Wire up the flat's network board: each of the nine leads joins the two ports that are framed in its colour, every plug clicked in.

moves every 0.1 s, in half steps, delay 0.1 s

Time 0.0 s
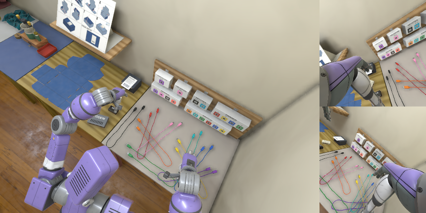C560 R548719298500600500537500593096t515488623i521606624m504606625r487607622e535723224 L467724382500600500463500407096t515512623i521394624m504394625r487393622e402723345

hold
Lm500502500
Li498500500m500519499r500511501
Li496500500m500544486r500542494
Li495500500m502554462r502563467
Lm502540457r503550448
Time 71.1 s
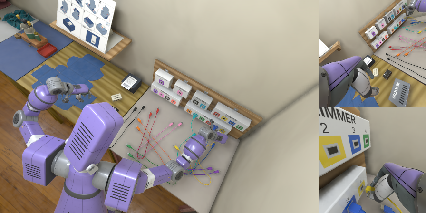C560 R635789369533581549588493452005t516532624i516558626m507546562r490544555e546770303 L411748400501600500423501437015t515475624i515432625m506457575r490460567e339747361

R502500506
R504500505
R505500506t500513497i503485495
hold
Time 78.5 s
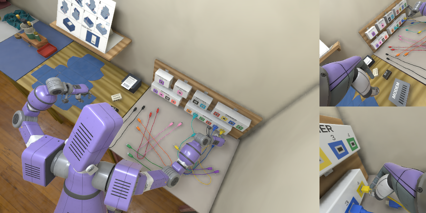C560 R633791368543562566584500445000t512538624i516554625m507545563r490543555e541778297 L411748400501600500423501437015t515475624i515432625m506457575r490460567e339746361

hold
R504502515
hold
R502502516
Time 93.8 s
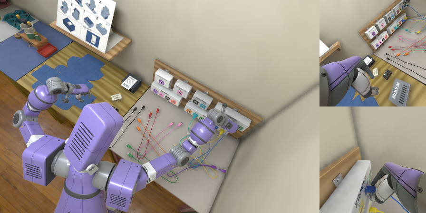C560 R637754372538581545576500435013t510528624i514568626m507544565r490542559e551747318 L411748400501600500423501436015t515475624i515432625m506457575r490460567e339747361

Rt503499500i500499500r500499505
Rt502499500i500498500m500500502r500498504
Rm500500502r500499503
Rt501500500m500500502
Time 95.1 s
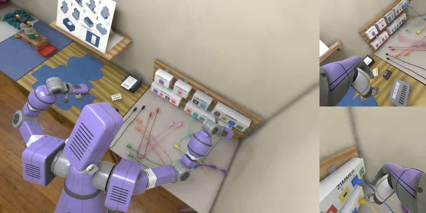C560 R622753360526581552590500456016t515525624i515569625m506543574r490540566e553762296 L411748400501600500423501437015t515475624i515432625m506457575r490460567e339747361

R450524473498458501500
R446528475498458501500
R445532476498460501500
R446534475497460502500
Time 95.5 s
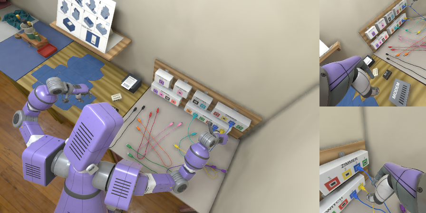C560 R612757355511582556598500481016t515525624i515569625m506543574r490540566e550769287 L411748400501600500423501437015t515475624i515432625m506457575r490460567e339747361

R448536477498460501500
R447540480498460501500
R447544482498462501500
R446546485498460501500
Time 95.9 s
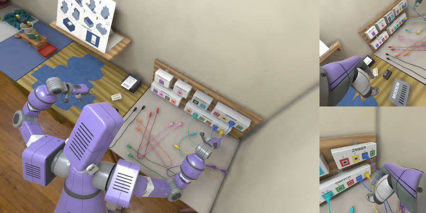C560 R599766350493583556599500513016t515525624i515569625m506543574r490540566e543779276 L411748400501600500423501437015t515475624i515432625m506457575r490460567e339747361

R446548485498460501500
R448548487497460500500
R449550488497460500500
R451550492500460500500
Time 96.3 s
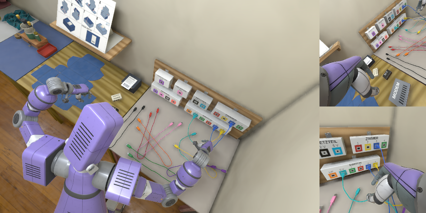C560 R587776347478584550591500541016t515525624i515569625m506543574r490540566e536785270 L411748400501600500423501437015t515475624i515432625m506457575r490460567e339747361

R457550492500460500500
R459550496498460501500
R460550497498460501500
R464550499500462500500
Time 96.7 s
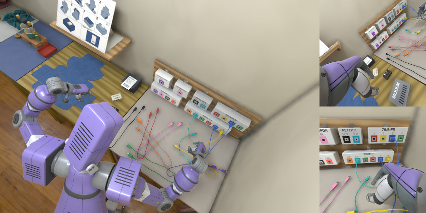C560 R578786345465584541576500565016t515525624i515569625m506543574r490540566e531788266 L411748400501600500423501437015t515475624i515432625m506457575r490460567e339746361

R467550500499466498500
R470550503499472498500
R474548505500482500500
R482542506
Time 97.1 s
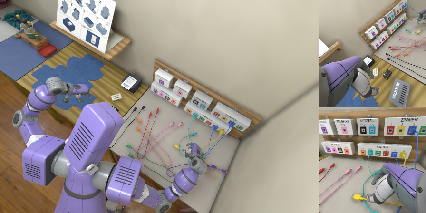C560 R571797345457584532560500580016t515525624i515569625m506543574r490540566e529790264 L411748400501600500423501437015t515475624i515432625m506457575r490460567e339746361

R491524504
R496510501
R500500500
hold
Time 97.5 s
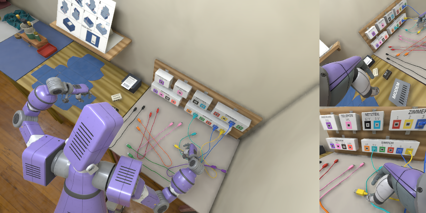C560 R569801346456584532558500581016t515525624i515569625m506543574r490540566e527791264 L411748400501600500423501437015t515475624i515432625m506457575r490460567e339746361

hold
hold
R489504508499500498500
R476510515496500495500
R470520520496502495500
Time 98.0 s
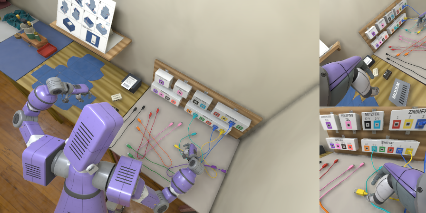C560 R567802347457585531559500581016t515525624i515569625m506543574r490540566e526792264 L411748400501600500423500437015t515475624i515432625m506457575r490460567e339746361

R470526520496502495500
R475530516
R484526512
R490522507
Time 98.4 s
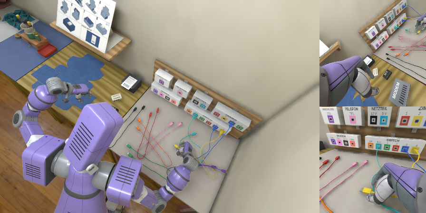C560 R562807350460587530559500581016t515525624i515569625m506543574r490540566e522794264 L411748400501600500423500437015t515475624i515432625m506457575r490460567e339746361

R495514504
R498508501
hold
hold
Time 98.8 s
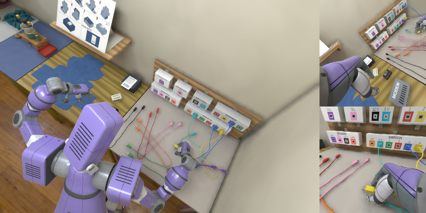C560 R561809351460587530559500581016t515525624i515569625m506543574r490540566e521794264 L411748400501600500423501437015t515475624i515432625m506457575r490460567e339746361

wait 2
R498504501500498500500
R498508501t500503500i500497500
R498508501500498500500t500505500i500495500
Ri500495500
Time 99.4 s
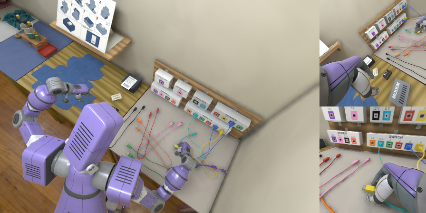C560 R561810351459587529558500581014t515527624i515567625m506543574r490540566e521794265 L411748400501600500423501437015t515475624i515432625m506457575r490460567e339746361

Rt500505500i501495500
Rt500505500i501495500
Rt499505500i500495500
Rt499505500i500495500
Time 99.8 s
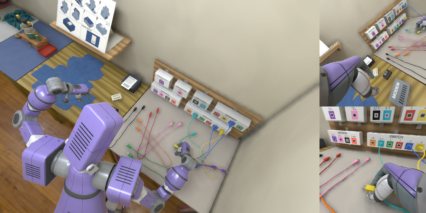C560 R561810351459587529558500581007t516530625i516562626m506543574r490540566e521794265 L411748400501600500423501437015t515475624i515432625m506457575r490460567e339746361

Ri500498500
Rt499507498i501494498r500500499
Rt500513496i502488496m500500497r500500497
Rt501517494i503484494
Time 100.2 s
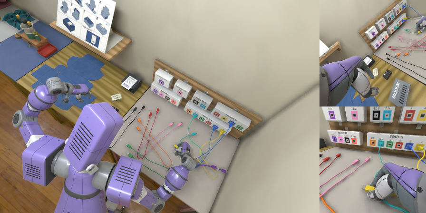C560 R561810351459587529558500581005t516532625i516559626m506543574r490540566e521794265 L411748400501600500423501437015t515475624i515432625m506457575r490460567e339747361

Rt500517494m500500497r500500497
Rt500518494i503484494m500500497r500500497
Rm500500497
Rt500517495i502483494m500500497r500500497
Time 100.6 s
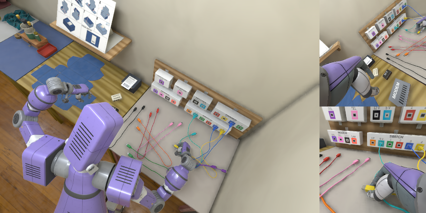C560 R561810351459587529558500581003t516533625i517559626m506543570r490540561e521794265 L411748400501600500423501437015t515475624i515432625m506457575r490460567e339746361

hold
Rm500500497r500501497
R500496500
R500488500m500500497r500501498
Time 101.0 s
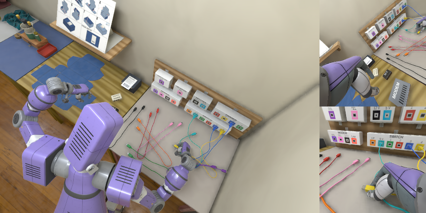C560 R561810351459587529558500581003t516533625i516559626m507544566r490541558e521794265 L411748400501600500423501437015t515475624i515432625m506457575r490460567e339747361

R500474500t501515495i503486495m500500497r500501498
R500462500t501510497i502490497m500501498
R500454500t501508497i501492497r500501500
R500452500t501508498e517492510
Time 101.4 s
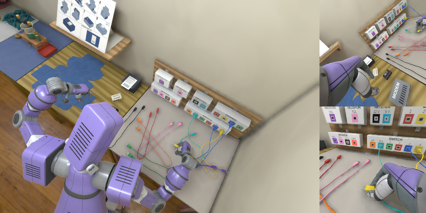C560 R561805351459587529558500581004t515533625i517559626m507544563r490542556e524793265 L411748400501600500423501437015t515475624i515432625m506457575r490460567e339746361

R500470500m500500501
hold
hold
hold
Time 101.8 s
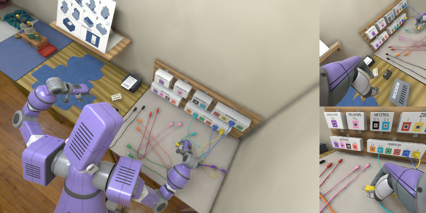C560 R561799351459587529558500581004t515533625i516559626m507544564r490543556e525792266 L411748400501600500423501437015t515475624i515432625m506457575r490460567e339746361

R515484506497508500500t502513496i502488496
R527468512497516500500t502514496i502487496m500500499
R535466516497522500500
R538476517497524500500m500501499
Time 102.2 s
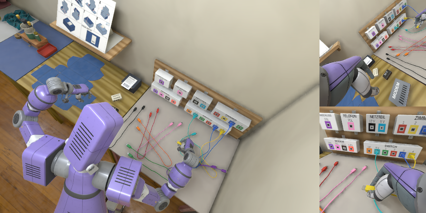C560 R565795353462587531566501575004t516533625i516559626m507544563r490543556e529791269 L411748400501600500423501437015t515475624i515432625m506457575r490460567e339746361

R540480517496526498500i502486495r500500499
R539482516496526498500
R536482515497526500500
R532484513498524501500
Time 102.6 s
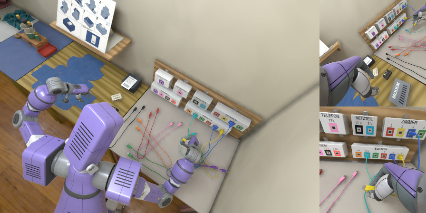C560 R574791357469588536578503562004t516533625i516559626m507545563r490543556e532789273 L411748400501600500423501437015t515475624i515432625m506457575r490460567e339746361

R534486512500524500500
R533486510500522500500
R531484512500522500500
R530484510500522500500
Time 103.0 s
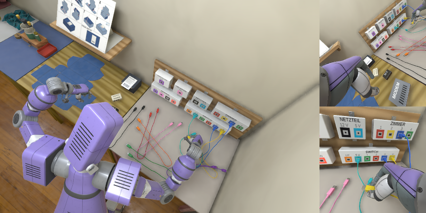C560 R580788359474588539586503550004t516533625i516559626m507545563r490543556e534787276 L411748400501600500423501437015t515475624i515432625m506457575r490460567e339746361

R530484510500522500500
R530484510500522500500
R529484508500522500500
R529482508502522499500
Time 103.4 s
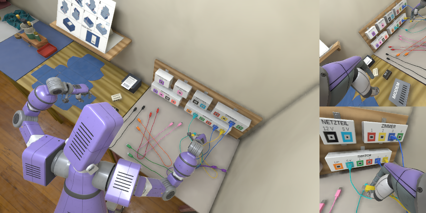C560 R587784362481588544594504534004t516533625i516559626m507545563r490543556e537785282 L411748400501600500423501437015t515475624i515432625m506457575r490460567e339746361

R528482507502522499500
R529482508503522500500
R526484508503522500500
R525482506503522500500
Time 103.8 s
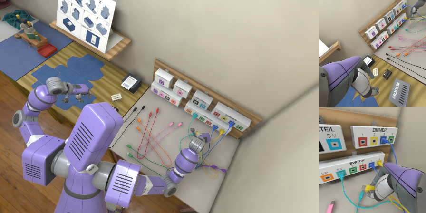C560 R593781363488587548598503519004t516533625i516559626m507545563r490543556e539783286 L411748400501600500423501437015t515475624i515432625m506457575r490460567e339746361

R526480505502522499500
R526480505502522499500
R526480505503522500500
R526480505503522500500t503513496
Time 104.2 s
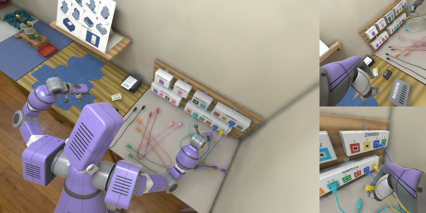C560 R599777364496586550600503503004t516533625i516559626m507545563r490543556e541781291 L411748400501600500423501437015t515475624i515432625m506457575r490460567e339746361

R525480506503520500500
R524480505503520500500
R524478505504522499500
R524476505503522498500
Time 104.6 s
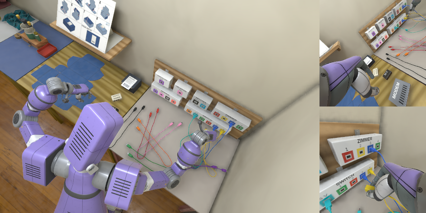C560 R605772366503585553599504488004t517533625i516559626m507545563r490543556e542778296 L411748400501600500423501437015t515475624i515432625m506457575r490460567e339746361

R524476505503522498500
R525476504504522499500
R522476503504522499500
R524474505503522498500
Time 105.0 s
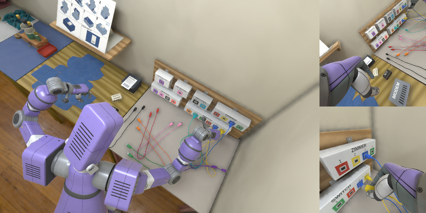C560 R609768366511584554597503474004t517533625i516559626m507545563r490543556e544775299 L411748400501600500423500437015t515475624i515432625m506457575r490460567e339746361

R524472505503524498500
R526472505503524498500
R533462510506530495500
R540458517506534495500
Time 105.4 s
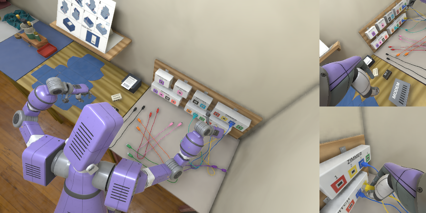C560 R616761368524581553589503455004t517533625i516559626m507545563r490543556e545769307 L411748400501600500423500437015t515475624i515432625m506457575r490460567e339746361

R539466526506528495500
R532480529504518495500t501515495i502485495
R517494520t501518494i503483493
Rt501513496i502487495
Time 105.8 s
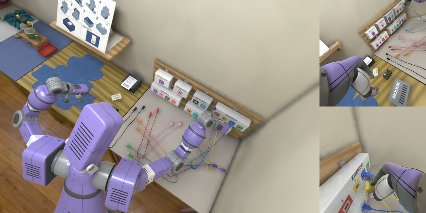C560 R623756373533579551582502443004t517533625i516559626m507545563r490543556e546761315 L411748400501600500423500437015t515475624i515432625m506457575r490460567e339746361

Rt501513496
hold
hold
hold
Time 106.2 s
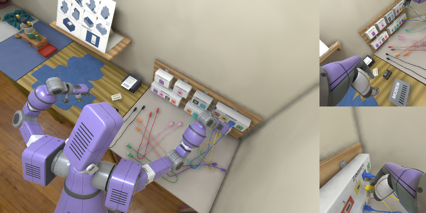C560 R623756373534579551582502443004t517533625i516559626m507545563r490543556e546761315 L411748400501600500423501437015t515475624i515432625m506457575r490460567e339746361

hold
hold
R502500503496498501500
R503498508490496500500
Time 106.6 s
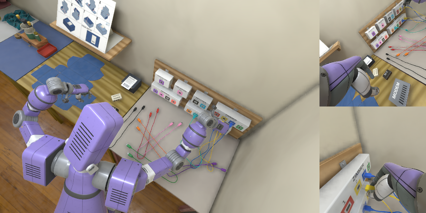C560 R623756373533580550583501444004t517533625i516559626m507545563r490543556e546761315 L411748400501600500423501437015t515475624i515432625m506457575r490460567e339747361

R503496510487494500500
R503496510487494500500
R503498508
R503500508
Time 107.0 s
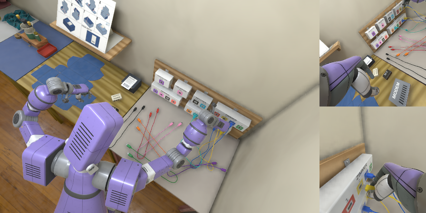C560 R624755374532583545585497447004t517533625i516559626m507545563r490543556e547758317 L411748400501600500423500437015t515475624i515432625m506457575r490460567e339746361

R503500508
R503500508
R503500508
R504500505
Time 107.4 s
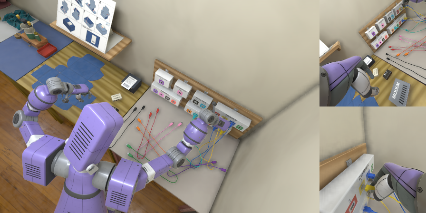C560 R625755376532583545585497447004t517533625i516559626m507545563r490543556e546757318 L411748400501600500423501437015t515475624i515432625m506457575r490460567e339746361

R502500503
Rt501514496i502485495
Rt502517494i503482493
Rt502520493i503480492
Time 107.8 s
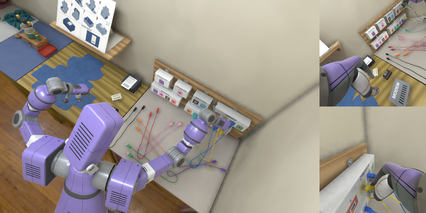C560 R625755376532583545585497447004t516534625i516559626m507545563r490543556e546756318 L411748400501600500423501437015t515475624i515432625m506457575r490460567e339746361

Rt502522492i504477491
Rt502520493i504479492
Rt502522492i504477491
Rt503524490i505474488
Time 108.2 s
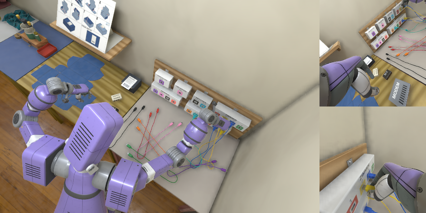C560 R625755376532583545584497446003t516535624i518560626m507545563r490543556e546756318 L411748400501600500423501437015t515475624i515432625m506457575r490460567e339746361

Rt503526489i503471486
hold
R499498498t503523491i505474489
R496500495t503526489i505473487
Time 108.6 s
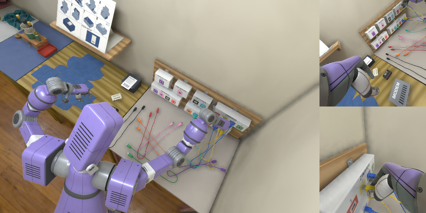C560 R625755376532583545585497447003t516535624i516559626m507545563r490543556e546756319 L411748400501600500423501437015t515475624i515432625m506457575r490460567e339746361

R494500492t503523491i505475489
R494500492t502515495i503482493m500500499
Rt501511496i502486495
hold
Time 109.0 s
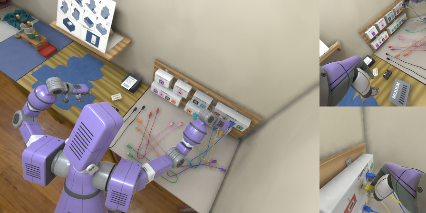C560 R624755375532583545585497447004t517533625i516559626m507545562r490543556e546758317 L411748400501600500423501437015t515475624i515432625m506457575r490460567e339746361

R499500498t501513496
hold
hold
hold
